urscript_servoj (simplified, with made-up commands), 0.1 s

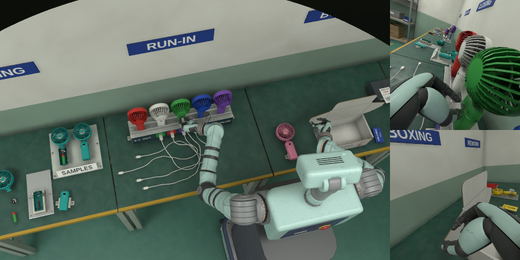R joints 8 40 -31 144 117 126 -96, 393 -248 255, 75 25 -62, 31 -95 -1, 14, tips 13 21 105, 13 58 105, 6 37 62. L joints 26 21 -20 84 117 98 -55, 582 351 168, 88 17 -45, 25 -96 14, 2, tips 4 -31 102, 13 -53 106, 5 -37 53. Torso joints 373. Base. Camera -230 516 1894, 39 -11 -91, -22 -97 2
right: servoj([0.1388, 0.7005, -0.5403, 2.5073, 2.0507, 2.1919, -1.6681])
right: rq_move(211)
right: set_thumb([0.013, 0.021, 0.105])
right: set_index([0.013, 0.058, 0.105])
right: set_middle([0.006, 0.037, 0.062])
left: servoj([0.4574, 0.3748, -0.3424, 1.4579, 2.0456, 1.7122, -0.9528])
left: rq_move(250)
left: set_thumb([0.004, -0.031, 0.102])
left: set_index([0.013, -0.053, 0.106])
left: set_middle([0.005, -0.037, 0.053])
set_torso([0.373])
set_base([0.000, 0.000, 0.0000])

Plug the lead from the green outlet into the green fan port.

right: servoj([0.1381, 0.7007, -0.5407, 2.5095, 2.0484, 2.1939, -1.6695])
right: rq_move(210)
right: set_middle([0.006, 0.037, 0.061])
left: servoj([0.4530, 0.3760, -0.3422, 1.4636, 2.0461, 1.7117, -0.9524])
left: rq_move(231)
left: set_thumb([0.006, -0.025, 0.102])
left: set_index([0.013, -0.058, 0.105])
left: set_middle([0.005, -0.037, 0.054])
set_base([0.000, 0.000, 0.0007])
